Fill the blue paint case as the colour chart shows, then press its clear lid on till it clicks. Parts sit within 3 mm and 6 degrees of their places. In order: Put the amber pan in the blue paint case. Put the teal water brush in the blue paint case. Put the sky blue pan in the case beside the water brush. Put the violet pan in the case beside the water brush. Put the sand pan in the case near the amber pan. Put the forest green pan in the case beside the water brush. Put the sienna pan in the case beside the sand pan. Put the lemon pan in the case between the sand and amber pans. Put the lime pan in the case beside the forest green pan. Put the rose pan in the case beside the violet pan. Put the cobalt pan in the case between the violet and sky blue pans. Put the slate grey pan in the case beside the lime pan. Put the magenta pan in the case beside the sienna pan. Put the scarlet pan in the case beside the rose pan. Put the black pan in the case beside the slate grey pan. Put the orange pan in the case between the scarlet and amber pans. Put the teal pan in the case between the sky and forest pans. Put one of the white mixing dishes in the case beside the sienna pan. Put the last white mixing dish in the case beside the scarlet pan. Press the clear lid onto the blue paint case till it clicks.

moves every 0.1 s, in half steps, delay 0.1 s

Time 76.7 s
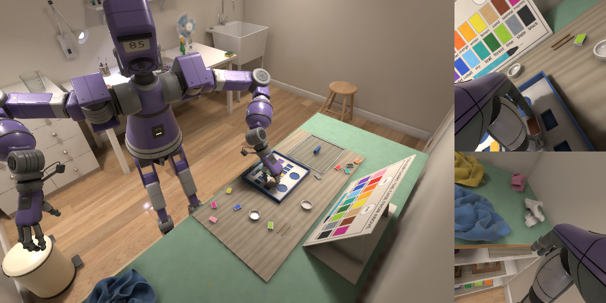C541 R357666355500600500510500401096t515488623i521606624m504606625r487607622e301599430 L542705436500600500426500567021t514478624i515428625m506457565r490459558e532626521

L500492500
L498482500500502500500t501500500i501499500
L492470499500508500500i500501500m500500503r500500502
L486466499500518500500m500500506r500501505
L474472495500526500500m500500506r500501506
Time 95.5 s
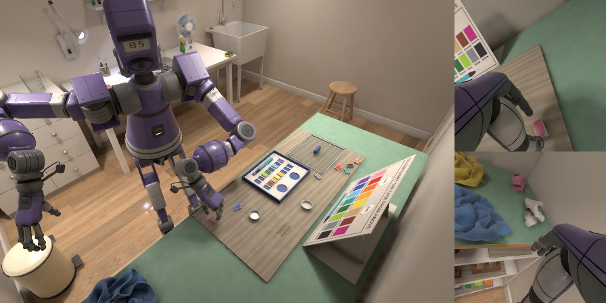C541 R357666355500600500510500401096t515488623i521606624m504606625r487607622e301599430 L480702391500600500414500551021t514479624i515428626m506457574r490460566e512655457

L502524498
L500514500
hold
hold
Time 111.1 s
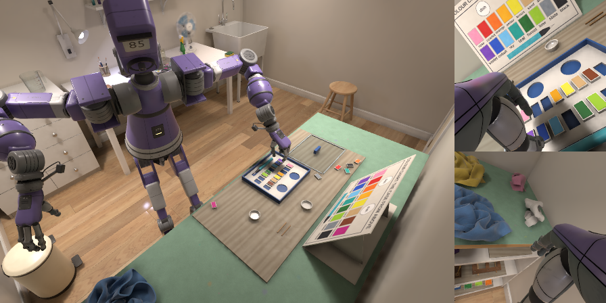C541 R357666355500600500510500401096t515488623i521606624m504606625r487607622e301599430 L556696468500600500425500566022t515479624i515427625m506457574r490460566e518612548

hold
hold
B500501499
B498506498
B496512495
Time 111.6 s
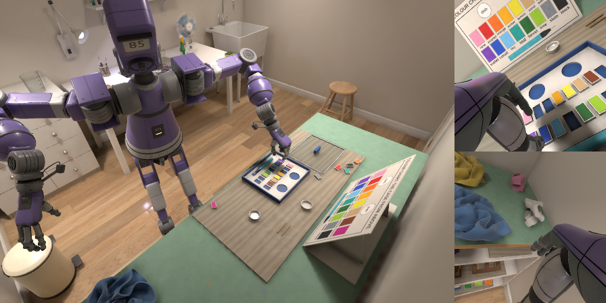C541 R357666355500600500510500401096t515488623i521606624m504606625r487607622e301599430 L556695468500600500425500566022t515479624i515427625m506457574r490460566e518611548

B494518493
B492523490
B491527488
B490531487
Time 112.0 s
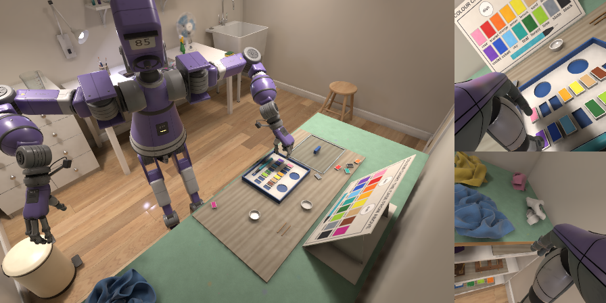C541 R359666362500600500508500400096t515488623i521606624m504606625r487607622e305599438 L560695471500600500427500568022t515479624i515427625m506457574r490460566e524611552

B489534486
B489536485
B489536485
B489534486
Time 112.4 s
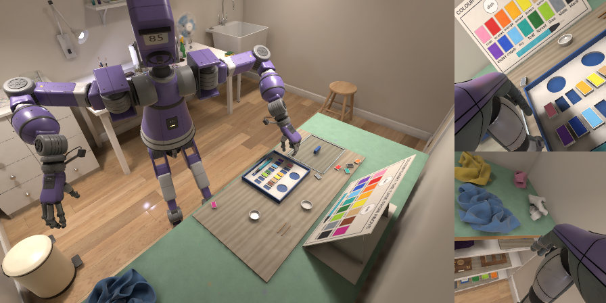C541 R364666375500600500504500400096t515488623i521606624m504606625r487607622e314599454 L570695476500600500430500571022t515479624i515427625m506457574r490460566e537611558

B489533486
B490529487
B492526489
B493521491
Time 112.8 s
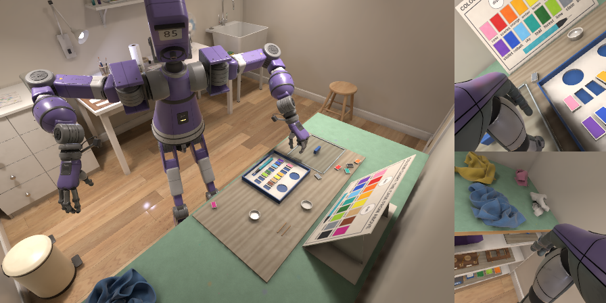C541 R370666389500600500500500400096t515488623i521606624m504606625r487607622e322599470 L580695481500600500433500574022t515479624i515427625m506457574r490460566e550611564

B495515494
B497508497
B499503498
B498504498
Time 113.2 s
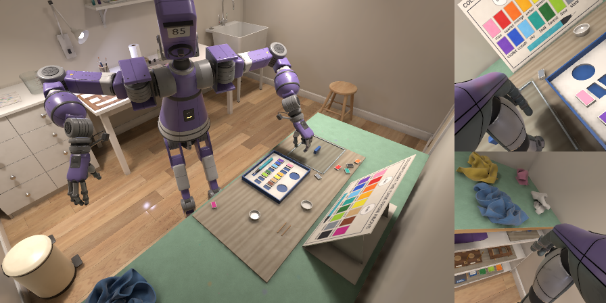C541 R373666395500600500498500400096t515488623i521606624m504606625r487607622e327599477 L585695483500600500434500575022t515479624i515427625m506457574r490460566e557611567

B495510496
B492517493
B489523490
B487527488
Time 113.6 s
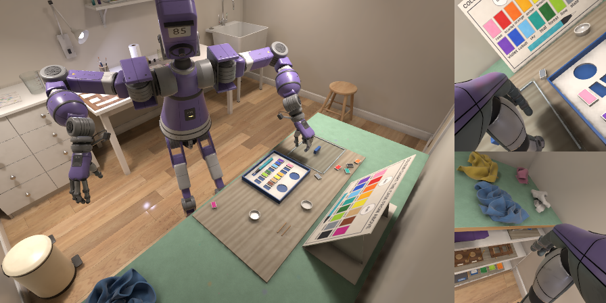C541 R374666399500600500497500400096t515488623i521606624m504606625r487607622e330599482 L586695484500600500435500576022t515479624i515427625m506457574r490460566e560611569

B485531486
B485533485
B484535484
B483535484
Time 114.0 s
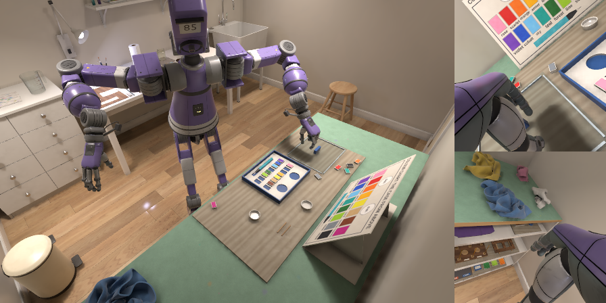C541 R379666413500600500493500400096t515488623i521606624m504606625r487607622e338599497 L595695489500600500438500579022t515479624i515427625m506457574r490460566e572611575

B484534485
B485532486
B487528488
B489523489
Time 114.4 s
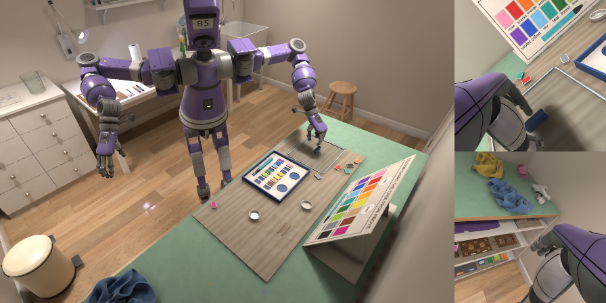C541 R386666429500600500488500401096t515488623i521606624m504606625r487607622e348599515 L605695495500600500442500581022t515479624i515427625m506457574r490460566e586611581

B491518491
B494513494
B497507497
hold
